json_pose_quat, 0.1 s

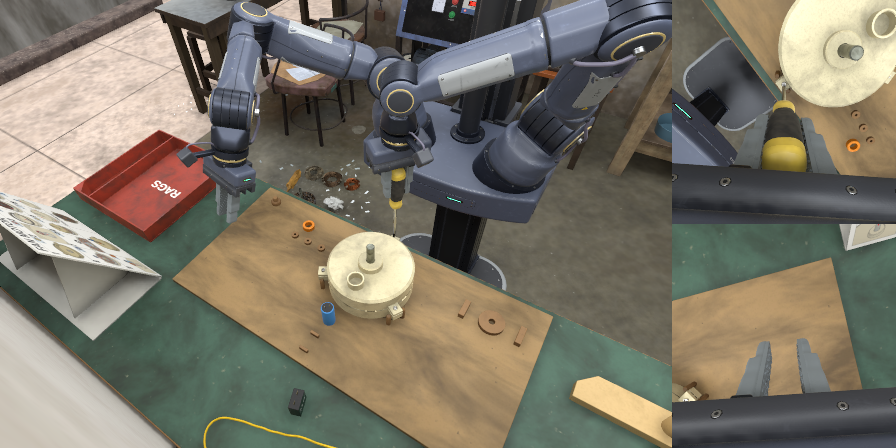R 570 -289 1045, 34 -6 -94, -17 -99 0, 24. L 359 -9 1076, 0 0 -100, 77 -64 0, 29. Base. Camera 917 270 1673, -52 -41 -75, -56 83 -7
{"right": {"position": [0.570, -0.289, 1.045], "rotation": [0.016, 0.981, -0.084, 0.176], "gripper": 0.024}, "left": {"position": [0.359, -0.009, 1.076], "rotation": [0.001, -0.906, -0.424, 0.000], "gripper": 0.029}, "base": [0.000, 0.000, 0.000]}

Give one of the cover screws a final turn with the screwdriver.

{"left": {"position": [0.360, -0.009, 1.076], "rotation": [0.001, -0.905, -0.426, 0.000], "gripper": 0.000}}
